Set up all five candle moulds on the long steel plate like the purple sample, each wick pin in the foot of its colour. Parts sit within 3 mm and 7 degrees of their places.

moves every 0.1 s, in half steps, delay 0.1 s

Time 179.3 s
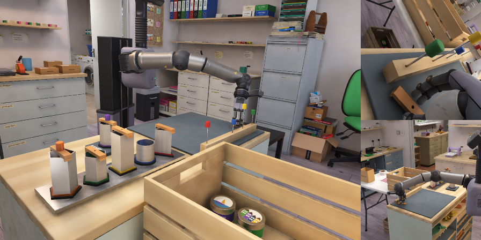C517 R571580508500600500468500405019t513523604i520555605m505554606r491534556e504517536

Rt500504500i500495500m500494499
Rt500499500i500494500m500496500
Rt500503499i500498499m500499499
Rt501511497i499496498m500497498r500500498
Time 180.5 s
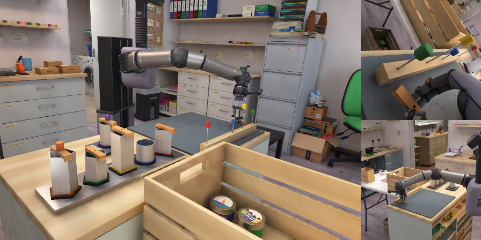C517 R565574505500600500466500406011t513527604i519551605m505550605r491534550e499510529

R355456420500514500500e380432392
R343456413500516500500e365444398
R339456410500516500500r500501498e356456409
R340456406500516500500e351472421
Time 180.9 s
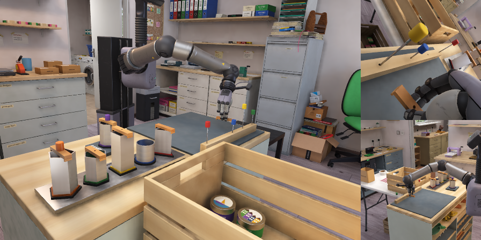C517 R542567490501600500458500409011t513527604i519551605m505550605r491535548e479500512

R346456398501516502500e353488433
R351456389501516502500e357504444
R361456380501518502500e370516457
R367456374501518502500e384526467
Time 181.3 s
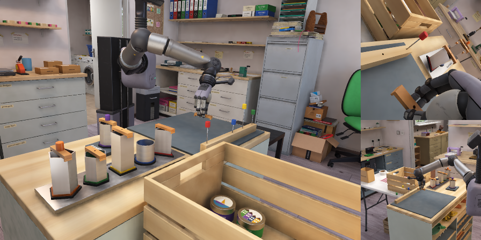C517 R521561475501600500451500413011t513527604i519550605m505550605r491536547e456499502

R377456364501518502500e404530477
R383456358501518502500e425530485
R391456351498516501500t500517494m500492497
R398456344498516501500
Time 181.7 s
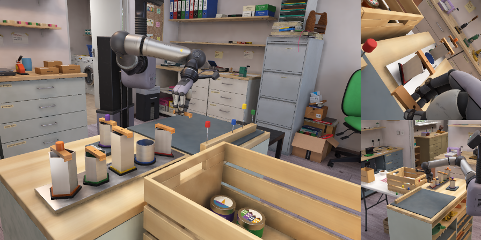C517 R502554454501600501443501418011t513527604i519550605m505550605r491536547e443503499

R403458341498516501500
R406468344498516501500
R418500361498514501500
R434536385496512501500
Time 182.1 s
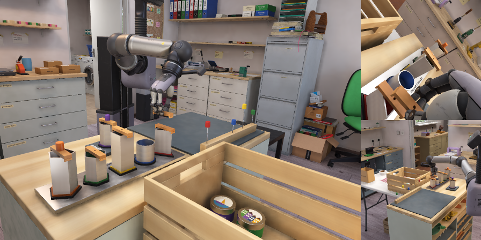C517 R485550426501600502435502424011t512527604i519550605m505550606r491536547e447504499

R458562423
R478572454
R491558480
R497540492
